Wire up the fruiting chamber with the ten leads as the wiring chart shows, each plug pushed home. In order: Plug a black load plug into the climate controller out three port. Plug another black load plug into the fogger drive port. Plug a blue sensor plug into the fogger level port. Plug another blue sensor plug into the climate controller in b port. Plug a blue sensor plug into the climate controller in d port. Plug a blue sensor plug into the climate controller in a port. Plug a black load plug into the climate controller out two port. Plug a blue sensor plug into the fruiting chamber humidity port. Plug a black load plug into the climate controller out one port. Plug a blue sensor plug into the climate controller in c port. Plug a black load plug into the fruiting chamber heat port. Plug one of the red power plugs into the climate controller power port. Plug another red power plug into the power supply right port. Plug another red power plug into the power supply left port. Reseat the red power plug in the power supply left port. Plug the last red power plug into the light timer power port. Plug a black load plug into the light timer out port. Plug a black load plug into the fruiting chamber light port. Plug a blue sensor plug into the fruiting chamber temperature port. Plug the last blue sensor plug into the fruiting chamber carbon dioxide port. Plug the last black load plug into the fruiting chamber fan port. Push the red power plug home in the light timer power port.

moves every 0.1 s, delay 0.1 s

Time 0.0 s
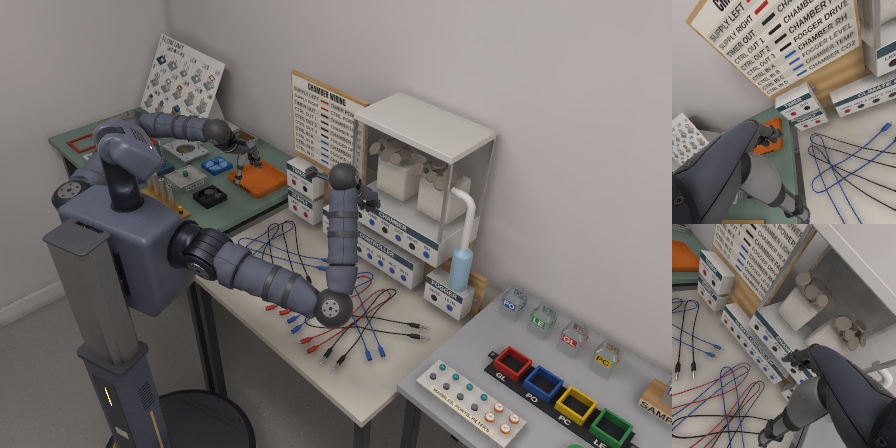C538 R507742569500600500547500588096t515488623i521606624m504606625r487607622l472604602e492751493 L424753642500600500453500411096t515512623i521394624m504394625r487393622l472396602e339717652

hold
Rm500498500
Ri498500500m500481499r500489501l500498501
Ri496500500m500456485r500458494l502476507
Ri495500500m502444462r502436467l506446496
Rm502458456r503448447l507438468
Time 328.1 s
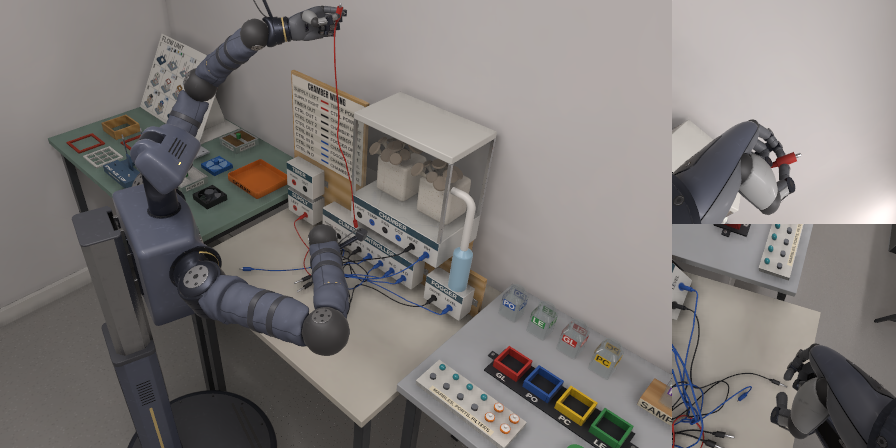C538 R492778537487578561537561430009t518530606i518564608m507543574r490540566l478539560e488721447 L497616602584483449448500414000t518464605i519443607m506455563r490457556l478458551e397678641

hold
hold
hold
hold
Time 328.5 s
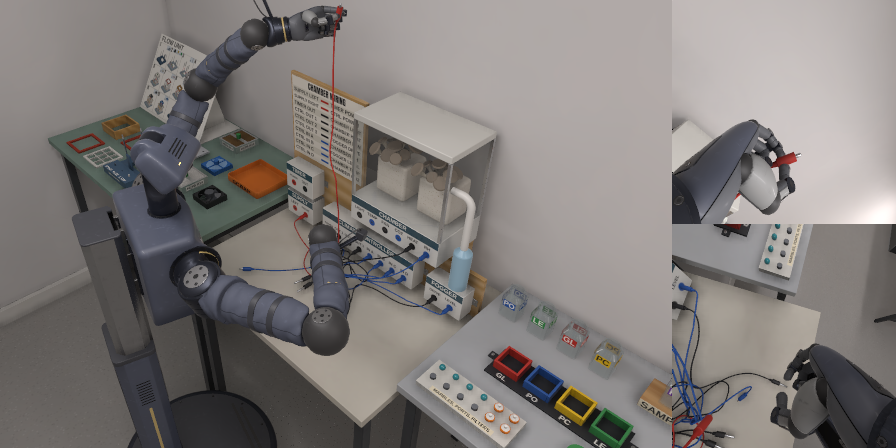C538 R492778537487578561537561430009t518530606i518564608m507543574r490540566l478539560e488721447 L497616602584483449448500414000t518464605i519443607m506455563r490457556l478458551e397678641

hold
hold
hold
hold
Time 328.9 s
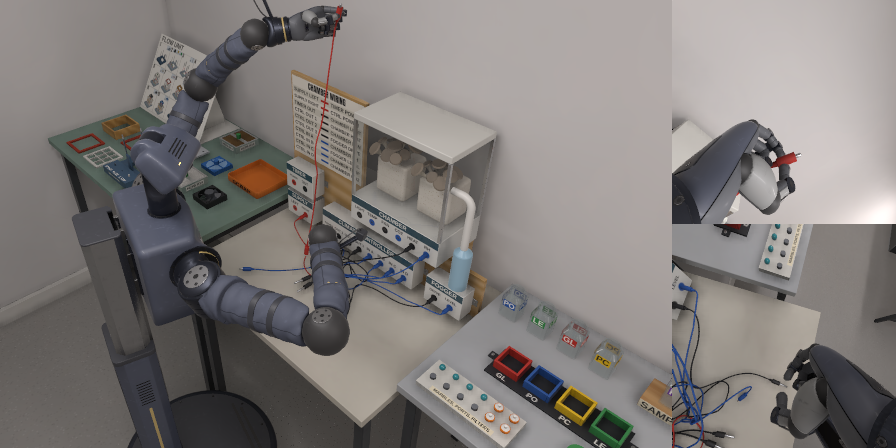C538 R492778537487578561537561430009t518530606i518564608m507543574r490540566l478539560e488721447 L497616602584483449448500414000t518464605i519443607m506455563r490457556l478458551e397678641

hold
hold
hold
hold
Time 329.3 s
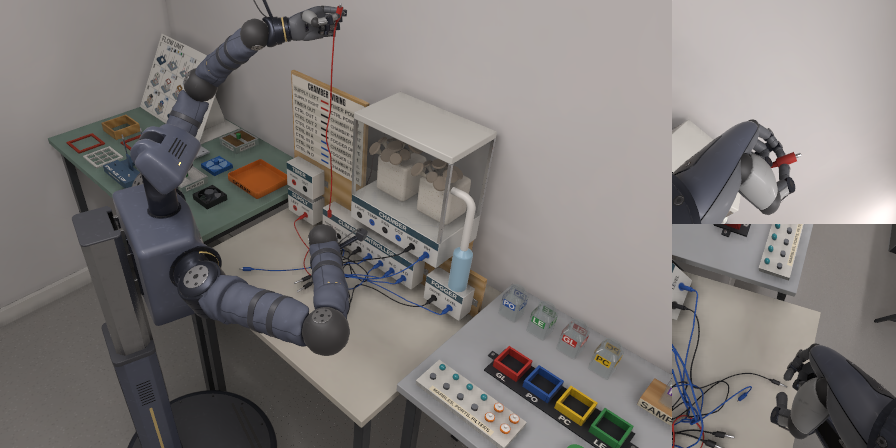C538 R492778537487578561537561430009t518530606i518564608m507543574r490540566l478539560e488721447 L497616602584483449448500414000t518464605i519443607m506455563r490457556l478458551e397678641

hold
hold
hold
hold
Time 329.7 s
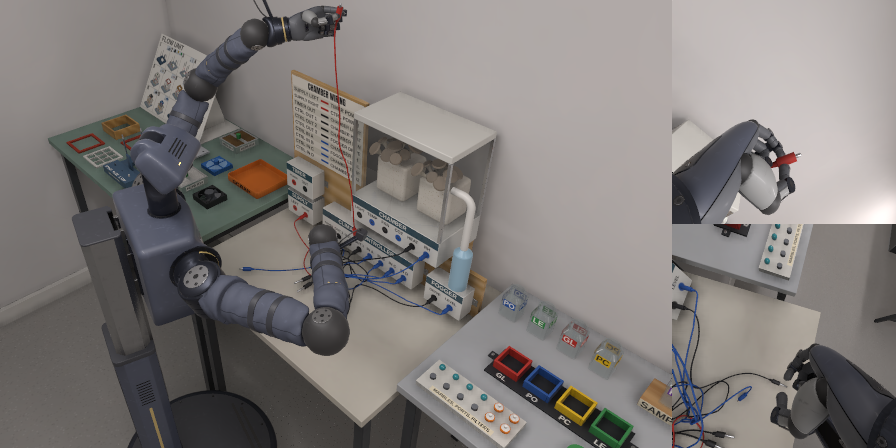C538 R492778537487578561537561430009t518530606i518564608m507543574r490540566l478539560e488721447 L497616602584483449448500414000t518464605i519443607m506455563r490457556l478458551e397678641

hold
hold
hold
hold
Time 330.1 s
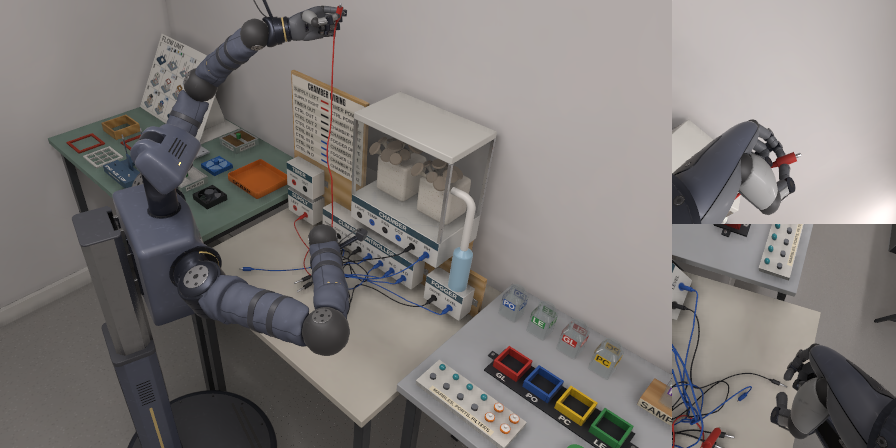C538 R492778537487578561537561430009t518530606i518564608m507543574r490540566l478539560e488721447 L497616602584483449448500414000t518464605i519443607m506455563r490457556l478458551e397678641

hold
hold
hold
hold
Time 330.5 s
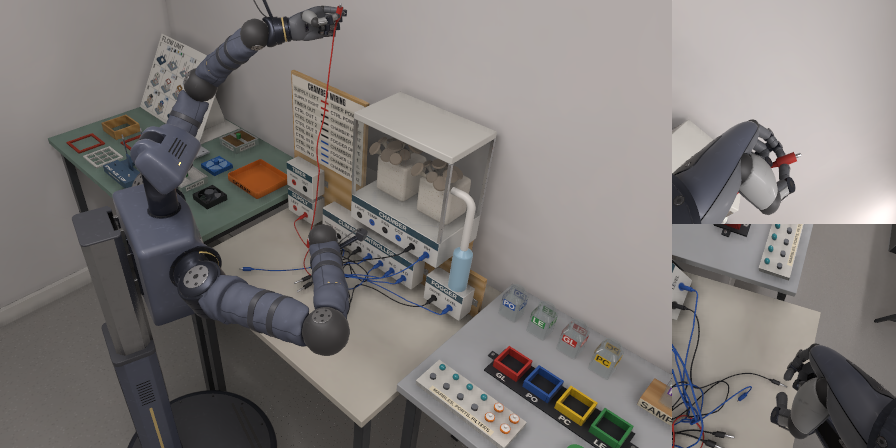C538 R492778537487578561537561430009t518530606i518564608m507543574r490540566l478539560e488721447 L497616602584483449448500414000t518464605i519443607m506455563r490457556l478458551e397678641

Lt503476483i506525481
hold
hold
hold
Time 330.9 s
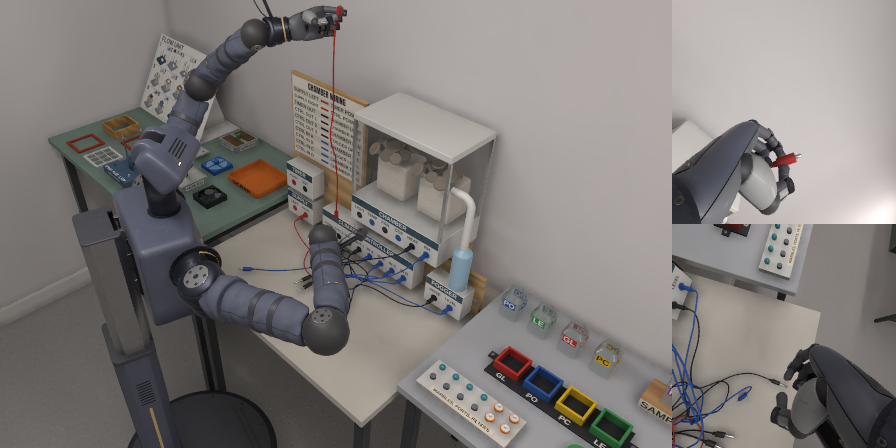C538 R492778537487578561537561430009t518530606i518564608m507543574r490540566l478539560e488721447 L497616602584483449448500414000t517464605i519443607m506455563r490457556l478458551e397678641

hold
hold
hold
hold
